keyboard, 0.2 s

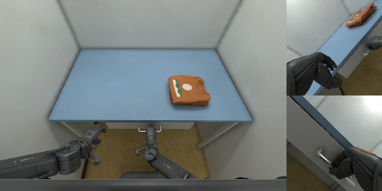R 33 791 288, 0 87 50, 0 -50 87, 0, tips 12 33 104, 17 39 103, 3 38 102, -10 41 101, -24 46 91. L -197 598 192, 4 99 17, -20 17 -96, 31, tips 13 -17 104, 18 -61 105, 3 -61 106, -11 -62 102, -23 -63 92. Base. Head 0 54. Camera 1499, 0 81 58, 100 0 0

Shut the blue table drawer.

R> w2 L> x1
